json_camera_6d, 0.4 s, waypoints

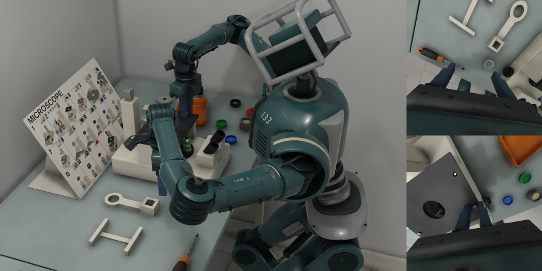R -54 -78 1869, 1 82 57, 58 -47 67, 19. L -106 122 1563, 1 83 56, 3 -56 82, 84. Base. Camera 1161, -1 -82 -56
{"right": {"position": [-0.054, -0.078, 1.869], "rotation": [-0.816, -0.321, 0.481, 0.578, -0.470, 0.667], "gripper": 0.019}, "left": {"position": [-0.106, 0.122, 1.563], "rotation": [-1.000, -0.011, 0.029, 0.031, -0.564, 0.825], "gripper": 0.084}, "base": [0.000, 0.000, 0.000]}

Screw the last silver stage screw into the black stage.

{"right": {"position": [-0.054, -0.078, 1.869], "rotation": [-0.908, -0.223, 0.354, 0.418, -0.524, 0.742], "gripper": 0.019}, "left": {"position": [-0.106, 0.122, 1.563], "rotation": [-1.000, -0.011, 0.029, 0.031, -0.564, 0.825], "gripper": 0.084}, "base": [0.000, 0.000, 0.000]}
